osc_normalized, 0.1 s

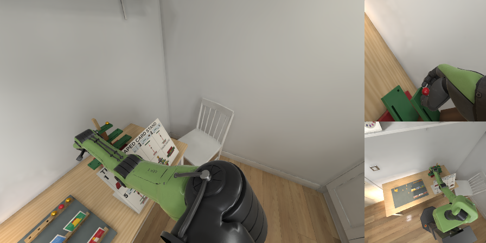R 778 -196 164, 20 -26 -94, 95 29 12, 21, tips 14 35 121, 24 73 125, 6 70 125, -10 40 64. Base. Head -60 39. Camera 90 -74 736, 39 -68 -63, -87 -49 0

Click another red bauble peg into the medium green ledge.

[0.001, 0.003, 0.000, 0.000, 0.000, 0.000, 0.15, -0.006, 0.011, 0.000, 0.000, 0.000, 0.000, 0.000, 0.000, 0.000, 0.000, 0.000, 0.006, 0.000, 0.000, 0.000, 0.000, 0.000]
